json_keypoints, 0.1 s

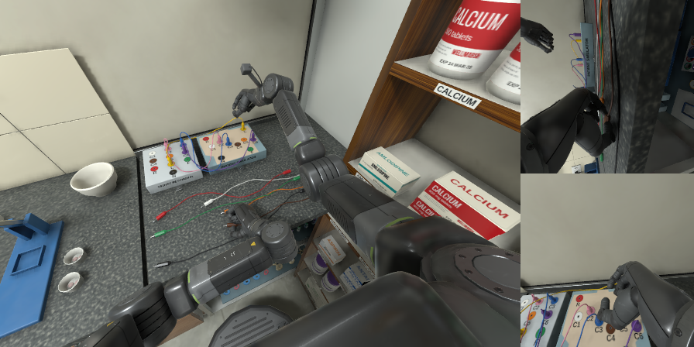R 723 -184 173, 18 66 -73, 97 -26 0, 10, tips 17 29 107, 18 64 108, 7 43 74, -10 40 66, -22 39 59. L 375 -54 2, 30 68 -67, -94 34 -7, 2, tips 17 -34 106, 18 -58 107, 6 -43 67, -10 -40 59, -21 -40 54. Base. Camera 66 -31 571, 62 -25 -74, -37 -93 0
{"right": {"points": [702.4, -263.1, 261.0, 709.1, -180.1, 173.3, 737.7, -187.8, 173.2], "thumb": [17.4, 29.2, 106.5], "index": [17.6, 64.4, 107.5], "middle": [6.6, 43.3, 73.7], "ring": [-9.7, 40.0, 66.0], "little": [-21.5, 39.3, 59.5]}, "left": {"points": [339.5, -135.3, 82.5, 364.9, -49.9, 1.4, 385.3, -57.2, 2.9], "thumb": [17.0, -34.1, 105.5], "index": [18.4, -58.2, 107.2], "middle": [6.2, -43.4, 66.7], "ring": [-9.9, -39.8, 59.4], "little": [-21.1, -39.8, 53.7]}, "base": [0.0, 0.0, 0.000]}

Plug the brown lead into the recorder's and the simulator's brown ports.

{"right": {"points": [702.7, -262.9, 261.0, 709.3, -180.0, 173.2, 738.1, -187.7, 173.2], "thumb": [17.3, 29.7, 106.5], "index": [17.6, 64.2, 107.5], "middle": [6.6, 43.6, 73.5], "ring": [-9.9, 40.1, 65.4], "little": [-21.3, 39.5, 59.4]}, "left": {"points": [339.8, -135.2, 81.8, 365.7, -49.9, 0.8, 385.0, -56.9, 2.3], "thumb": [19.1, -42.1, 101.5], "index": [20.4, -48.1, 103.2], "middle": [6.2, -43.4, 63.7], "ring": [-9.5, -40.7, 57.4], "little": [-20.9, -40.6, 52.5]}}
